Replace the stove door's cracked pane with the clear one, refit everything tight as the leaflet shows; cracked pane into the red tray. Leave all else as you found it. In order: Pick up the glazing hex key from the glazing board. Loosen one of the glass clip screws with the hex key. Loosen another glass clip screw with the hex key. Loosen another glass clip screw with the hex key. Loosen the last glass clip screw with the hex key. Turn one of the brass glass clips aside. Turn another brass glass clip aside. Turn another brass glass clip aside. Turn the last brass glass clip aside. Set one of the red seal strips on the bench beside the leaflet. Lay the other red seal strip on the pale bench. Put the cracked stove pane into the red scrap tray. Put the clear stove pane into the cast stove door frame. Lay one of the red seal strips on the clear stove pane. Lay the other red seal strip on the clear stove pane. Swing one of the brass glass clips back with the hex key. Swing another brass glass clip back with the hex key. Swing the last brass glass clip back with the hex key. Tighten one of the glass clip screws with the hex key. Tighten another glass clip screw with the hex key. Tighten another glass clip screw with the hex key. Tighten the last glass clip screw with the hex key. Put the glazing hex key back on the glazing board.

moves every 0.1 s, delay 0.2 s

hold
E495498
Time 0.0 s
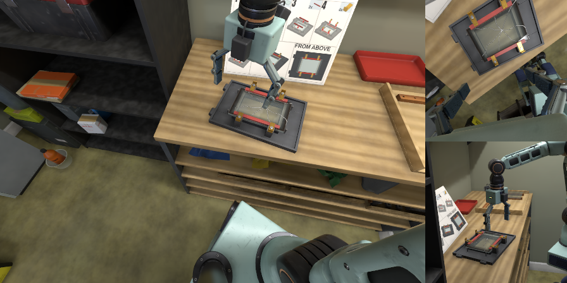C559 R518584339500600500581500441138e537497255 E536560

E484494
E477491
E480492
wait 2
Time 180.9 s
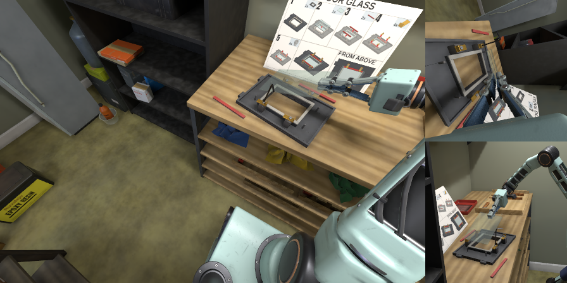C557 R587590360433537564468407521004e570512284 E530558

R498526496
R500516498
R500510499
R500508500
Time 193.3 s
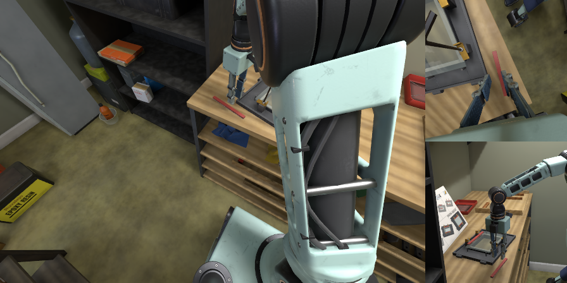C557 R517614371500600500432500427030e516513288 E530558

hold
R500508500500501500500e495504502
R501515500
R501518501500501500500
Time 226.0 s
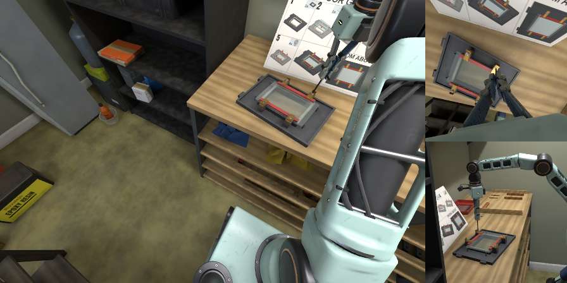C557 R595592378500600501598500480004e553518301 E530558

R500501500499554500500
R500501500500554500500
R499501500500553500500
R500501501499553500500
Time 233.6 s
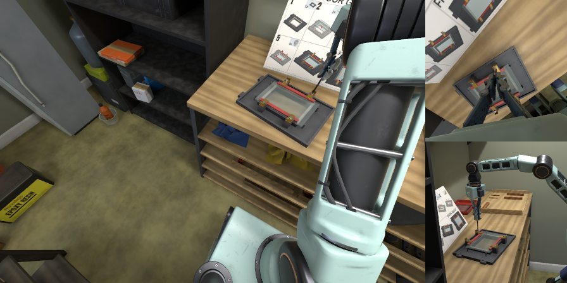C557 R595593379500600500531500405004e548521305 E530558

R499501500500556500500e489507507
R499501501499555500500
R499501501499553499500
R500501500500550500500
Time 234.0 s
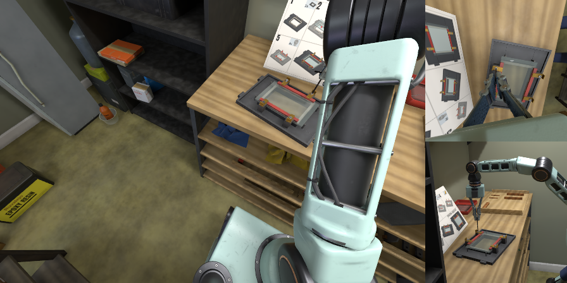C557 R595592378500600500451500413004e544523307 E530558

R500501500500532500500
R499501500500512500500
hold
hold
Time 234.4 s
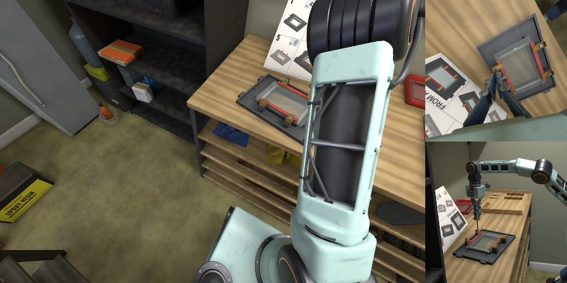C557 R595593379500600500416500446004e542525308 E530558

R500501500500519501500
R500501500500539501500
R500501500500546500500
R500501501499546500500e492509508
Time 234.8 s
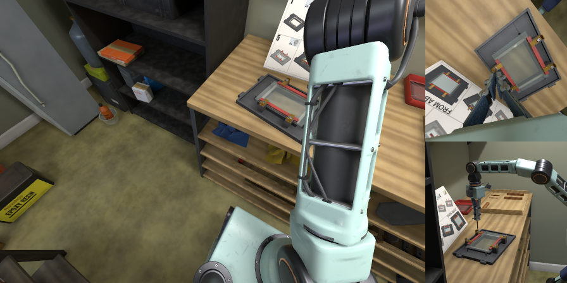C557 R595593379500600500404500471004e541525309 E530558

R500501501499547500500
R499501501499544500500
R499501501500527500500
R499501501500511501500
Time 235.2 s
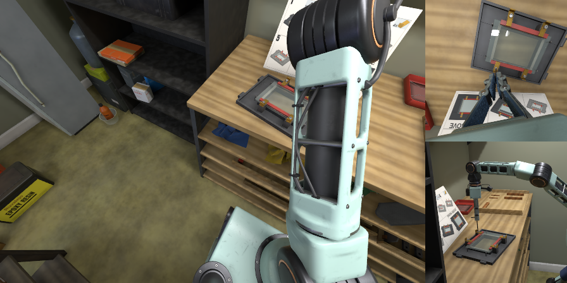C557 R595593379501600500407501537005e538529312 E530558

hold
hold
R499501501500484501500
R499501501500470501500
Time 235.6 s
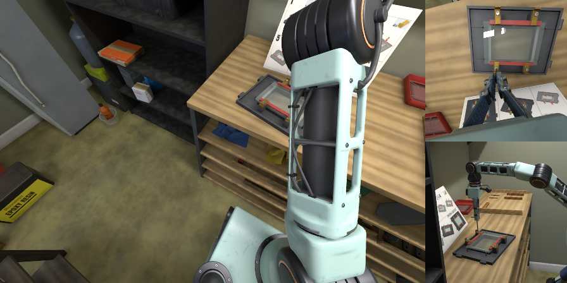C557 R595593379501600500411501545005e538529312 E530558

R500501501501478502500
R500501500501491501500
hold
hold
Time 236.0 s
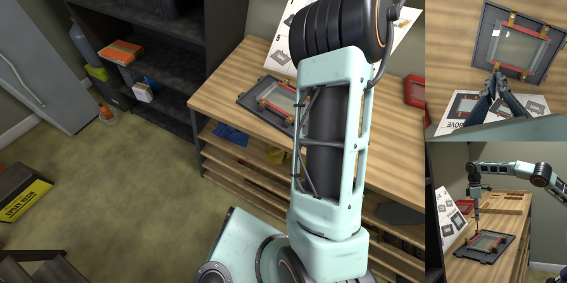C557 R595593378500600500402500518004e539528311 E530558

R500491501
R498483500500496500500
R493486499500479500500
R488495497500460500500e496492492
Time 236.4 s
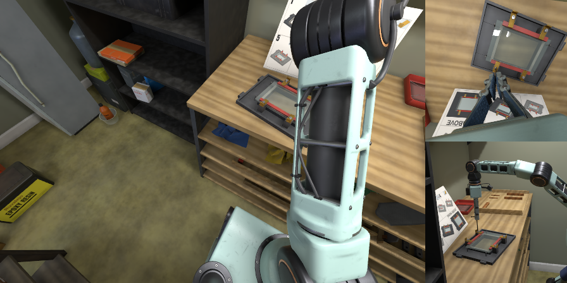C557 R595589378500600500401500515004e540527310 E530558

R485500496500451500500
R484500495500449500500
R485499496500449500500
R484500497499449500500
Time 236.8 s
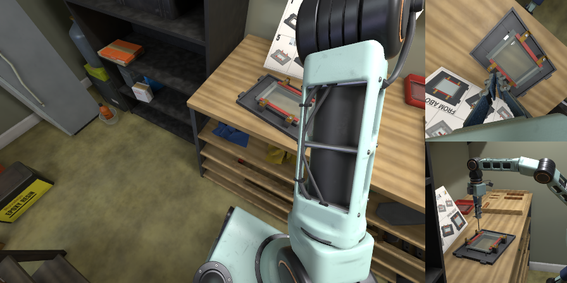C557 R589588377500600501413501450004e538522305 E530558

R484500496500449500500
R485500496500450501500
R485499496500449501500e499491489
R485500496500449500500
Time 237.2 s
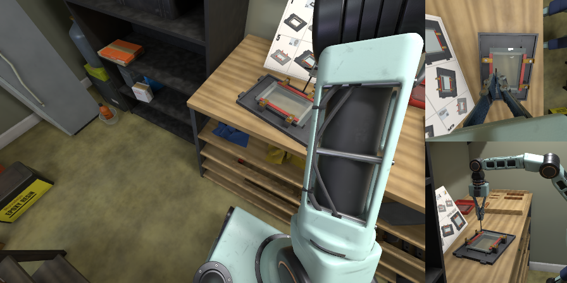C557 R582588376500600500472500404004e538516299 E530558

R484500495500449500500
R484499496500450500500
R484500496500449500500
R484500496500449500500
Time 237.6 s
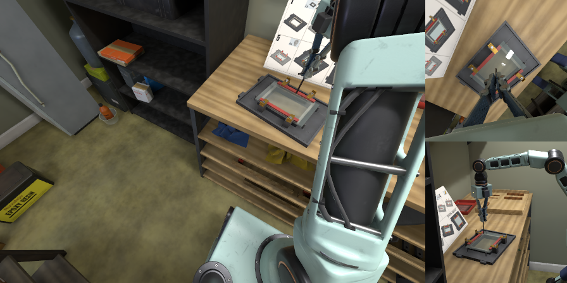C557 R575588374500600500547500411004e538512294 E530558

R485500496500449501500
R485500497499449501500
R484500496500450500500e500496493
R484500496500449500500e499495491
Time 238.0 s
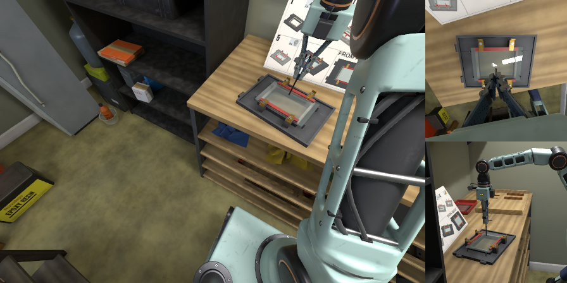C557 R568588372500600500595500469004e539509290 E530558

R484499496500449500500e501495492
R485500496500449500500
R485500496500449501500
R485500496500448501500
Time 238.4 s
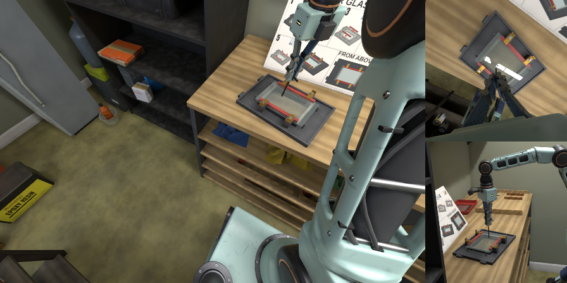C557 R561588371500600500590500543004e540507286 E530558

R485500497500450500500
R483500496500449500500
R483500496500448500500
R484499496500448500500
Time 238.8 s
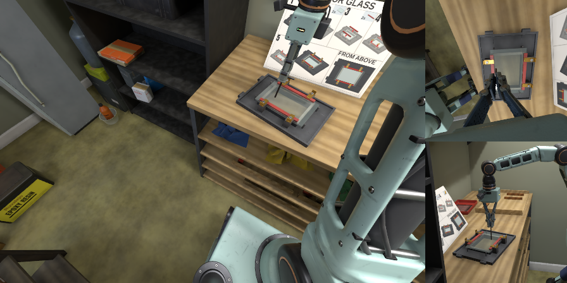C557 R554588369500600500535500594004e541506283 E530558

R485499496500449501500
R486501496500453501500
R491504498500470500500
R497506500500489500500e496500500
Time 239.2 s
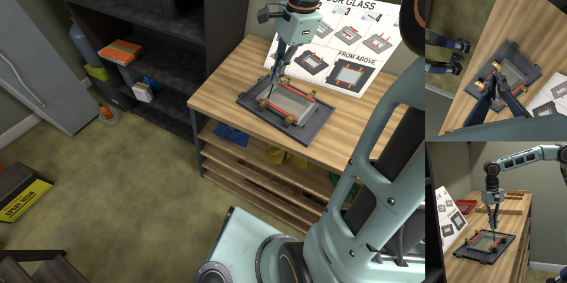C557 R548588367500600500461500592004e542504281 E530558

R499505500
R500502500
hold
hold
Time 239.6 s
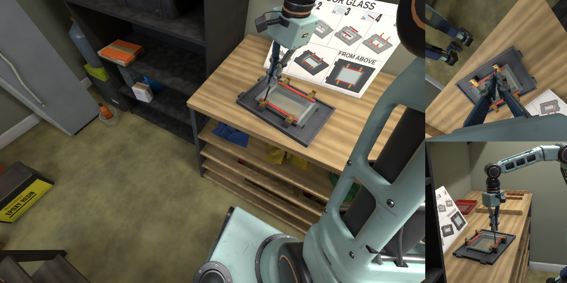C557 R547590367500600500452500588004e541505281 E530558

R500502500
R499504501
R499506501
R499507500
hold
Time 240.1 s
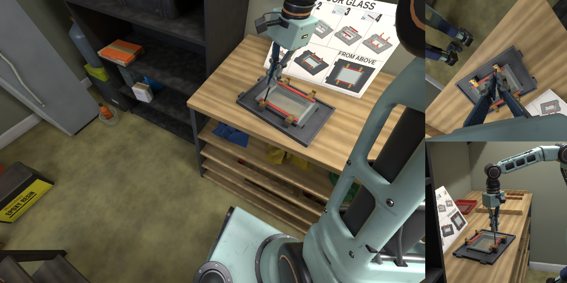C557 R547591368500600500452500588004e541505281 E530558

R500502500
hold
hold
R501502500500523500500
R501502500500546500500
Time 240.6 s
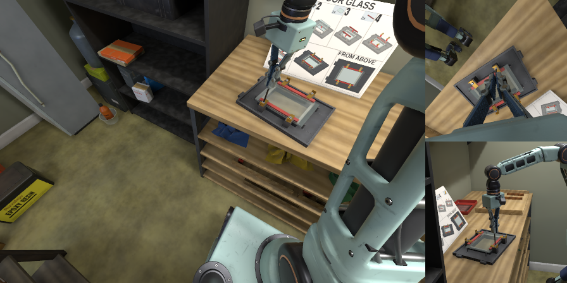C557 R547592368500600500452500588004e541505282 E530558

R500502500500555499500
R500502499500556499500
R500502499500556500500
R500502500500557500500
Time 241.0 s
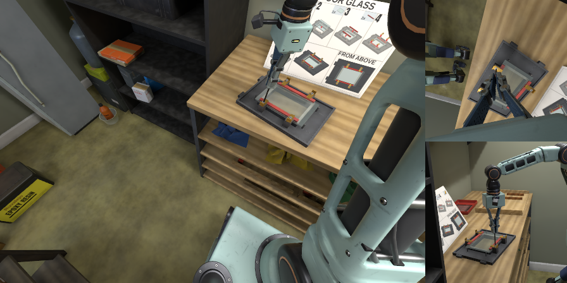C557 R547592368500600500513500599004e539505281 E530558

R500501500499557500500
R500501500499555500500e490502502
R500501499500556500500
R499501499500556499500
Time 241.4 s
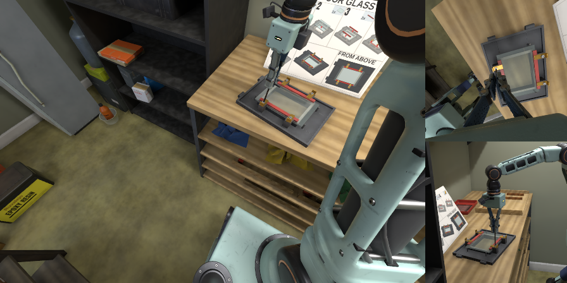C557 R547592367500600500583500556004e536505281 E530558

R500501500499555500500
R500501500499555500500
R499501500500554500500
R499501500500556500500e489502502
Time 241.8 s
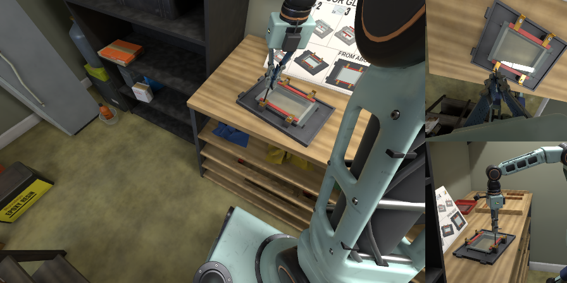C557 R547592367500600500597500477004e533505282 E530558

R499501500500555500500
R499501501499555500500
R499501500500555500500
R499501500500556500500
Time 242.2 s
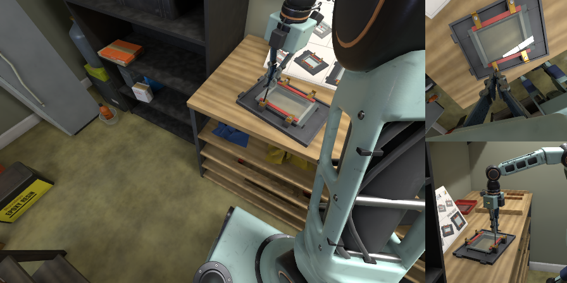C557 R546592367500600500549500413004e528506283 E530558

R499501500500555500500e487504503
R499501500500555500500
R499501501500556500500
R499501501500555500500
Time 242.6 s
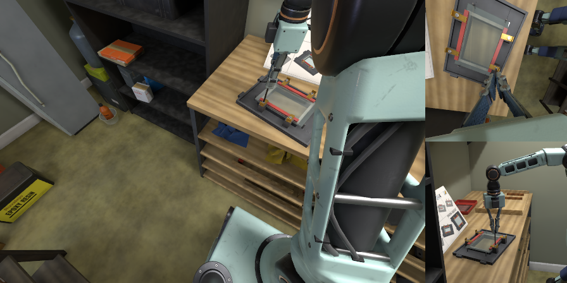C557 R546592367500600500468500405004e524508283 E530558

R499501501500555500500
R500501501500555500500
R500501501500556500500e484508505
R500500501500551500500
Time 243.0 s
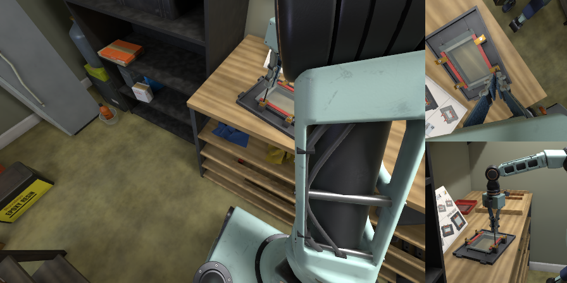C557 R546592368501600500409500459004e518510285 E530558

R500500501500533500500
hold
hold
hold
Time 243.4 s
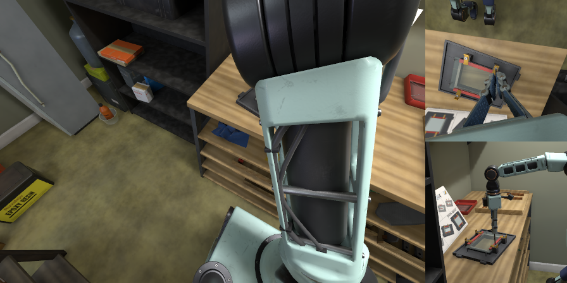C557 R547592368500600499402500518004e514512287 E530558

R500496500
R499492500501496500500
R499493500501478500500
R500497500500457500500
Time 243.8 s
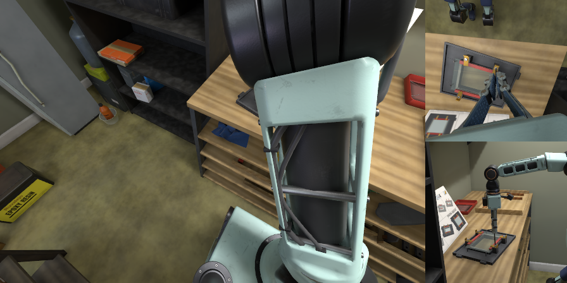C557 R546591368500600500401500516004e515512286 E530558

R501500500500448500500
R501500499500446501500
R500500499500447500500e511496497
R500500500500446500500
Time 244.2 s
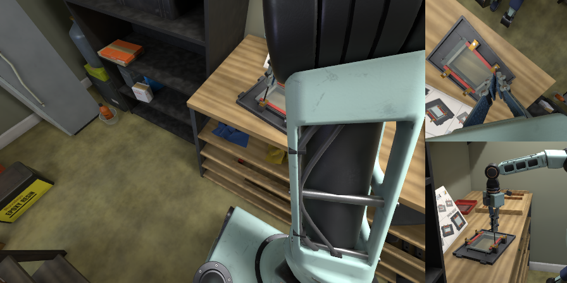C557 R546590368500600500415500447004e521509284 E530558

R499500500500445500500
R501500500500446501500
R501500499500446501500
R500500500500446500500
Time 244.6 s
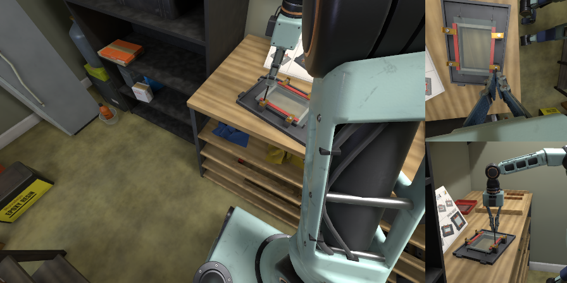C557 R546590368500600500480500402004e526507283 E530558

R500500499501446500500
R500500500500446500500e506497498
R500499499500445500500
R499500500500445500500
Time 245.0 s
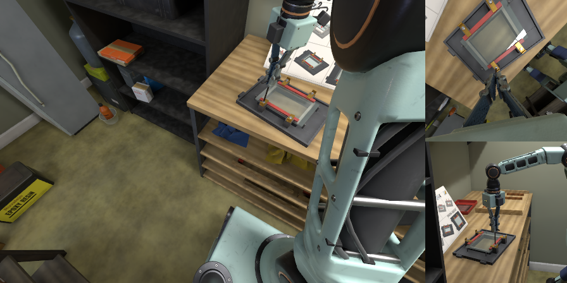C557 R547590367500600500558500418004e530506282 E530558

R501500500500446500500
R502500500500446501500
R501500500500445501500
R500500500500445500500
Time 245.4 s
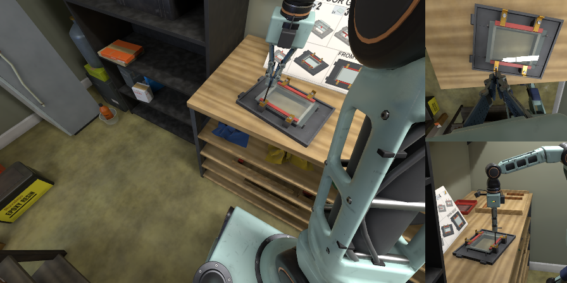C557 R547590367500600500599500486004e534505281 E530558

R500500500500445500500e504500500
R500500501500446500500
R500500501500446500500
R500500500500445500500
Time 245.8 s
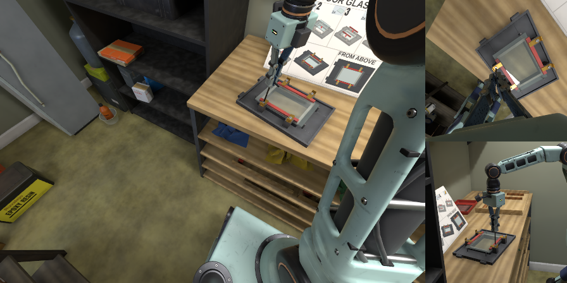C557 R547590367500600500578500563004e536505281 E530558

R500500500500445500500
R500500500500446500500
R500500501500446501500
R500500500500449501500
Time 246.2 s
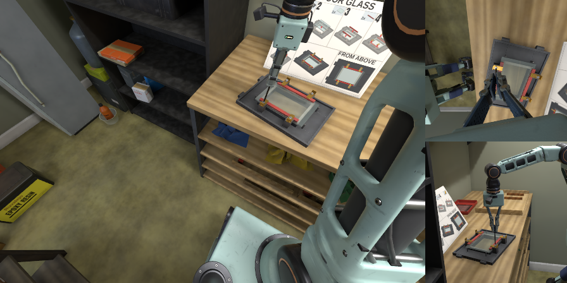C557 R547590367500600500507500600004e540505281 E530558

R500500500500468500500
hold
hold
R500500500500500500500
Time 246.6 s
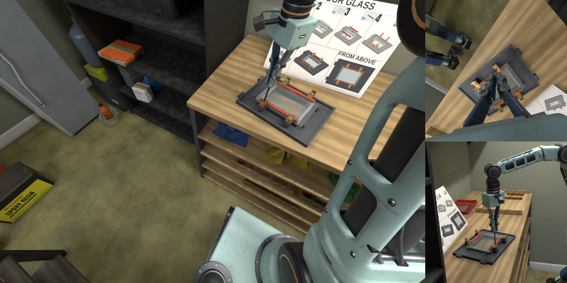C557 R547590368500600500460500592004e542505281 E530558

hold
R500501500
R500502500
R500504500
R500505500
R500506500500501500500
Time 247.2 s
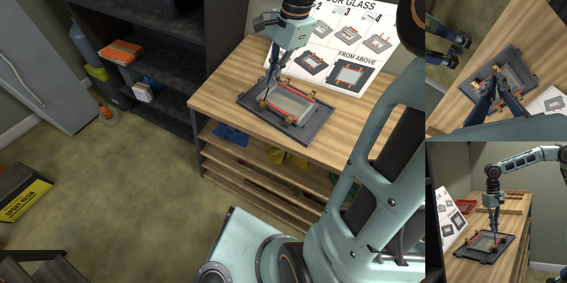C557 R547591368500600500460500592004e542505281 E530558

R500504500500507500500
R500502500500517500500
R500502500500532500500e493500499
R500502500500546500500
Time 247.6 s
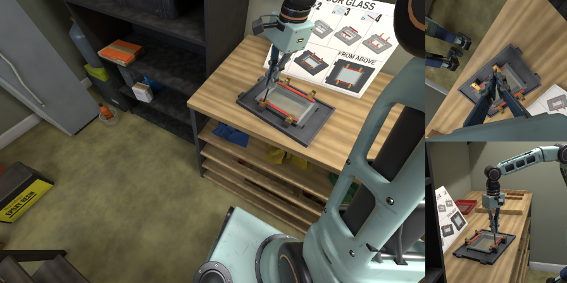C557 R547592368500600500471500596004e541505282 E530558

R500502499500552500500
R500502499500554500500
R500502499500553500500
R500502500499554500500
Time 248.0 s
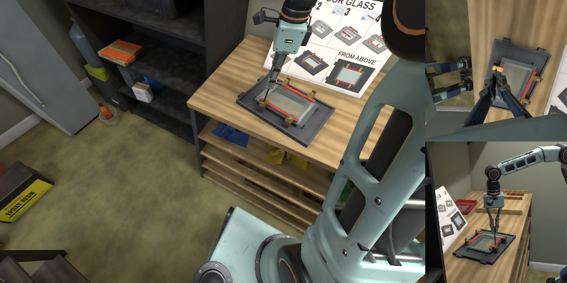C557 R547592367500600501541500591004e538505281 E530558

R500502500499553500500
R500502500499554500500e489502502
R499502499500553499500
R499502499500553499500
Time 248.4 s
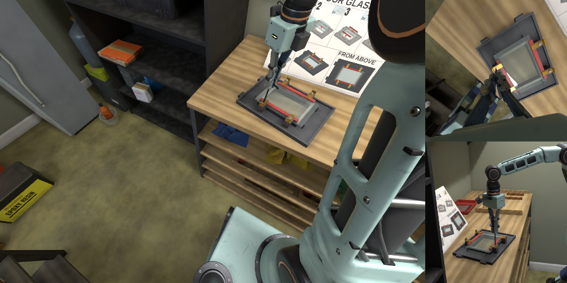C557 R547592367499600500594501534004e535505282 E530558

R500501500500553500500
R500501501499554500500
R499501501499553500500
R500501500500553500500
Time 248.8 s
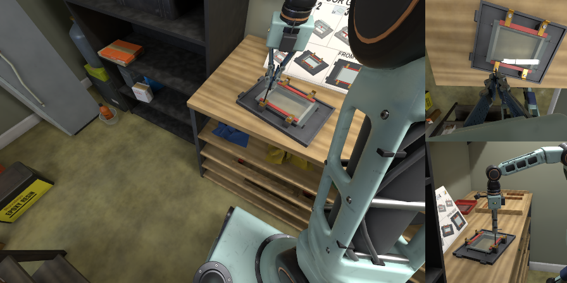C557 R547592367500600500590500457004e532506282 E530558

R500501499501553500500e489502500
R500501500500553500500
R499501501499553499500
R499501501499552499500
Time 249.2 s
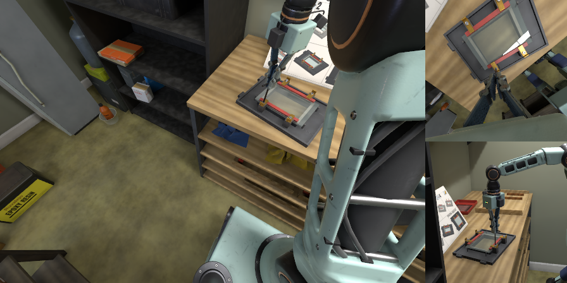C557 R547592367499600500532500405004e528507283 E530558

R499501500500553499500
R500501499501553500500
R500501500500552500500
R499501500500553500500e485506505
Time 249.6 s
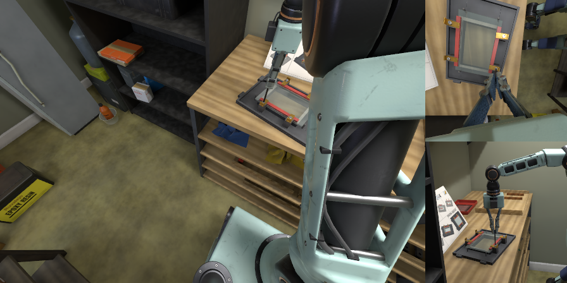C557 R547592367500600500455500410004e524508283 E530558

R500501501499552500500
R500501500500553500500
R500501500500553500500
R499501500500549499500
